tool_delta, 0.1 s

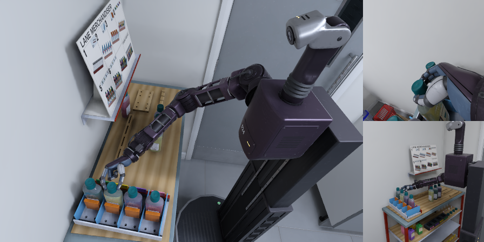R -159 767 368, 1 36 -93, -100 0 -1, 29, tips 13 17 104, 20 58 105, 5 58 106, -8 36 47, -18 35 43. Base. Camera 954, 9 73 68, 99 -12 0

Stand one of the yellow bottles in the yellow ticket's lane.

R499500500500500500498t500499500i500501500m500501500r500500500l500500500 B500500500
